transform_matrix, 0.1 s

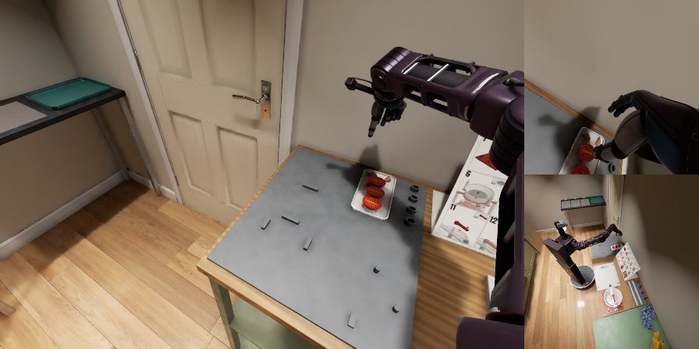R 608 -456 208, 2 -2 -100, 61 -79 3, 59, tips 13 4 104, 20 75 105, 5 75 105, -8 34 56, -18 33 50. Base. Head -14 41. Camera 133 -23 531, 73 -18 -66, -24 -97 0
matrix: 0.793 0.609 0.016 0.608 0.609 -0.793 -0.021 -0.456 0.000 0.026 -1.000 0.208; gripper: 0.059; thumb: 0.013 0.004 0.104; index: 0.020 0.075 0.105; middle: 0.005 0.075 0.105; ring: -0.008 0.034 0.056; little: -0.018 0.033 0.050
base: 0.000 0.000 0.000
head: -0.244 0.715

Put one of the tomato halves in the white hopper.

matrix: 0.883 0.469 0.011 0.599 0.470 -0.883 -0.012 -0.468 0.004 0.016 -1.000 0.171; middle: 0.005 0.076 0.105; ring: -0.008 0.034 0.055; little: -0.017 0.033 0.050
